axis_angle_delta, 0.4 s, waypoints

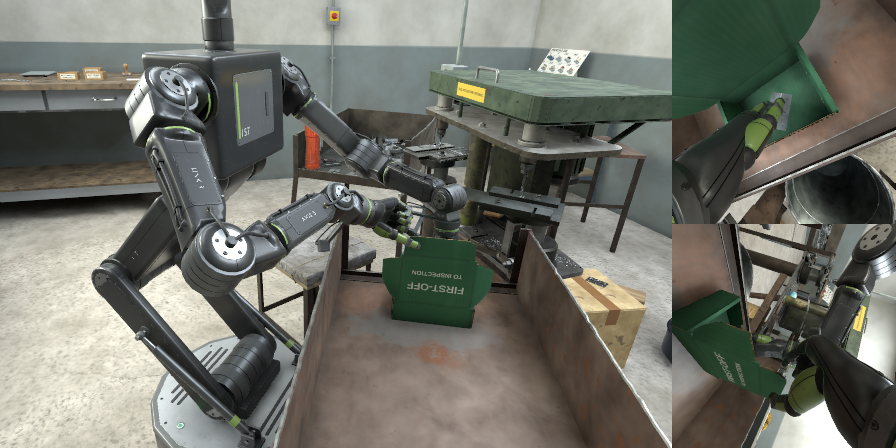R 467 31 821, 89 12 -44, -17 98 -10, 29, tips 15 16 124, 15 77 126, 6 43 74, -10 40 66, -21 39 59. L 507 171 660, -15 51 -85, -28 80 53, 30, tips 55 -104 75, 26 -143 97, 5 -153 102, -17 -145 98, -40 -122 87. Base. Camera 597 -857 1253, -31 86 -41, 94 34 2

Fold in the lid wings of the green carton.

right position: 2.3 0.0 -1.0; rotation: 0.82 -0.26 0.52 0.1; gripper: 1.8; thumb: 0.0 0.8 0.0; index: 0.0 -0.9 0.0; middle: 0.0 0.0 0.0; ring: 0.0 0.0 0.0; little: 0.0 0.0 0.1
left position: -0.2 0.1 -0.5; rotation: 0.88 0.44 0.15 2.3; gripper: 3.0; thumb: 0.0 0.0 0.0; index: 0.0 0.0 0.0; middle: -0.4 0.0 0.0; ring: 0.0 0.0 0.0; little: 0.0 -0.1 -0.2
base: 0.0 0.0 0.0
